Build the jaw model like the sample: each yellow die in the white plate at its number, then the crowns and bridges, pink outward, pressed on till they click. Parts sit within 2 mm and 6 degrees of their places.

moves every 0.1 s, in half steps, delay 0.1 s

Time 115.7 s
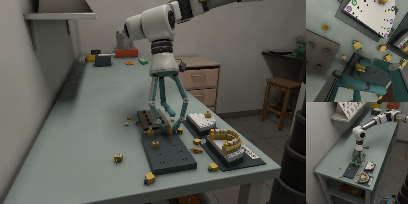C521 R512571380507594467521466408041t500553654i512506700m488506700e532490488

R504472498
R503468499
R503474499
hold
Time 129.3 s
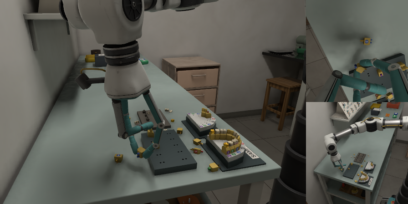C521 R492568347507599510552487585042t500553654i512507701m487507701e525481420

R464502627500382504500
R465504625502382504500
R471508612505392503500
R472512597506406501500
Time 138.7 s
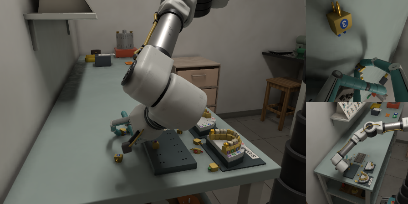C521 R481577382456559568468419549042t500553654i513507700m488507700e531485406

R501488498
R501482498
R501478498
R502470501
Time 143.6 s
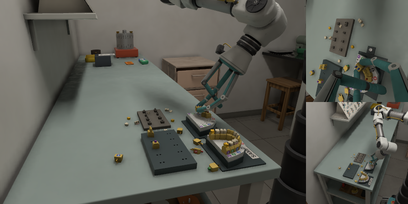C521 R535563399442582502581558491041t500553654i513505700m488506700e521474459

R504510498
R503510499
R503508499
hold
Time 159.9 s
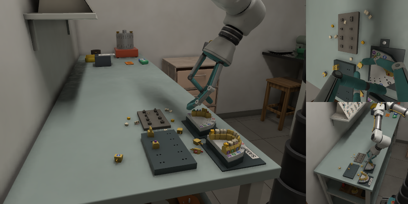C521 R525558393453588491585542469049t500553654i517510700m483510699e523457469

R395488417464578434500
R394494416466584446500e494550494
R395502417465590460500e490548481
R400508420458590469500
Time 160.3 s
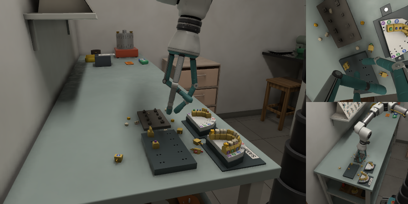C521 R511558381481597487572505431049t500553654i517510700m483510699e525461475

R405514425448588477500
R410522435436580479500
R415528443425574478500
R423534449415564475500
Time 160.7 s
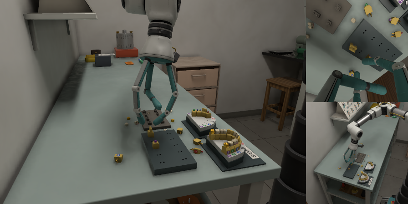C521 R497560368485594469533475409049t500553654i517510700m483510699e524470474

R431540456409554469500
R439546465414542469500
R448550475424532473500
R461550484442522481500
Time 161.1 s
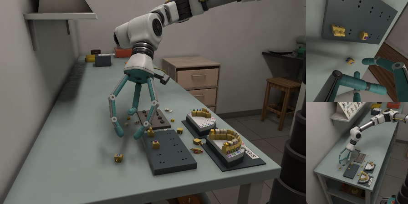C521 R486565358486574435501434425049t500553654i517510700m483510699e531490484

R474548490460516486500
R487534495
hold
hold
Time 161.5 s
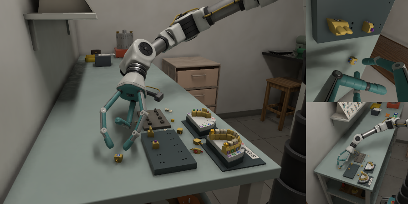C521 R481571356486560421489420441049t500553654i517510700m483510699e539508487

R502500497497500501500
hold
hold
hold
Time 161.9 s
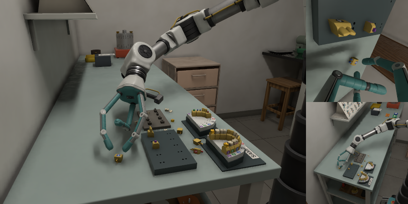C521 R481571356485559420489419442049t500553654i517510700m483510699e540511487

R504510498
R504522498
R504528498
R504528498
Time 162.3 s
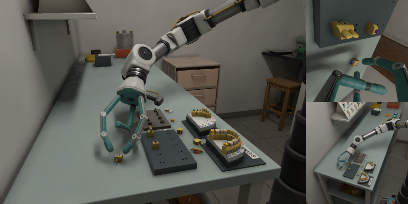C521 R481573356486559420489419442049t500553654i517510700m483510699e540512486

R504522498
R504516498
hold
hold
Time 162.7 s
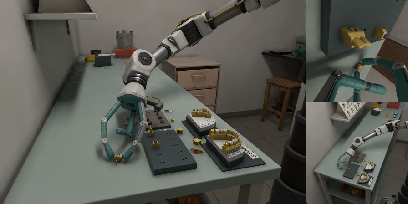C521 R482577356485559420489419442049t500553654i517510700m483510699e541514485

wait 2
Ri497499501m502499501
hold
Ri497498500m502499501
Ri496497499m504498500
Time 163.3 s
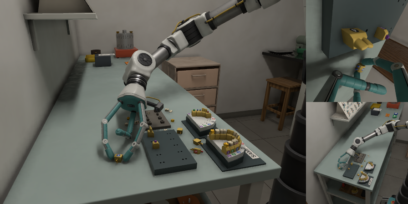C521 R482577356485559420489419442047t500553654i515509701m484509700e541515485

Ri496497499
Ri496498499m504498499
Ri496498499m505498499
Ri495499499
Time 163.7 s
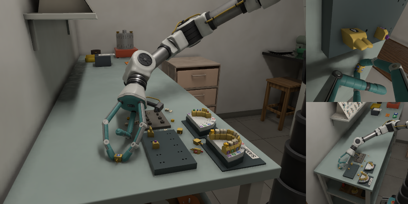C521 R482577355485559420489419442043t500553654i513507700m486508700e541515485

Rm506498498
Rm506498498
Ri494500499m507498498
Rm507499498
hold
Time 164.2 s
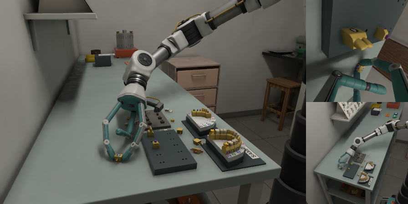C521 R482577355485559420489419442042t500553654i513507700m487507700e541515485

hold
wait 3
R503494499
R503492499
R503488499
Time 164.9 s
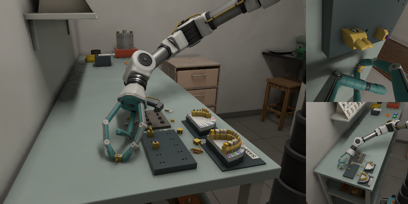C521 R482577356485559420489419442042t500553654i513507701m487507700e541515485

R502482497
R502478497
R501470498
R503468499
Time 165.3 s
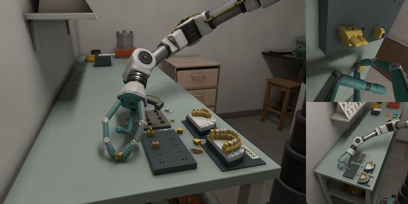C521 R482575355485559420489419442042t500553654i513507701m488507700e541513486

R503472499
hold
hold
hold
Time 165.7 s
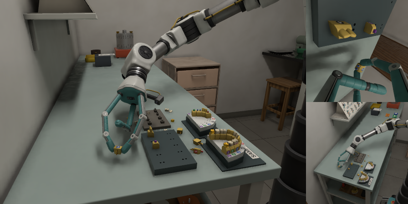C521 R482572356485559420489419442042t500553654i513507701m488507700e540511487

hold
R510480506505498503500
R522464515515496506500
R544450532530494512500
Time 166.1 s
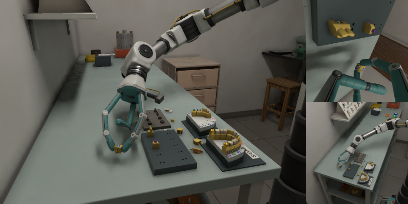C521 R482570356485559421490420441042t500553654i513507701m488507700e540510487

R566448549545490519500
R592450569565484523500
R609456583579480527500
R619462586592476529500e458342469
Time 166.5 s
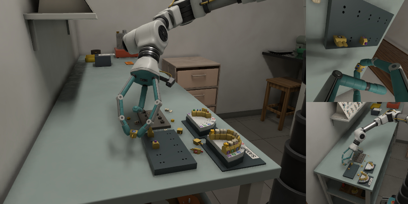C521 R492564364483575435501435424042t500553654i513507701m488507700e535492492

R623470584600472530500
R626476570607468526500
R629482557613466520500
R632488539616464515500e443414269
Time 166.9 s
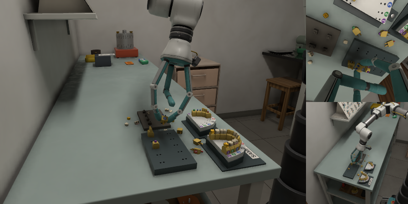C521 R511561379477594476521480404042t500553654i513507701m488507700e528470484

R632494522617464509500e463442230
R621498507608466504500
R608504497595470499500
R585508493574478499500
